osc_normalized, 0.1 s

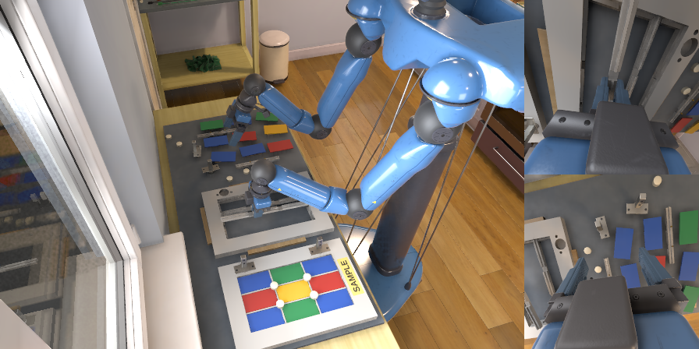R 527 -277 172, 43 -6 -90, -2 -100 5, 94. L 508 33 77, 7 -15 -99, 2 -99 15, 15. Base. Camera 701 870 1152, -17 -67 -72, -96 26 -1

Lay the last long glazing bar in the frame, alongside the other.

[0.000, 0.000, 0.000, 0.000, 0.000, 0.000, -1.00, -0.008, -0.005, -0.031, 0.009, 0.027, -0.009, 0.99, 0.000, 0.000, 0.000]
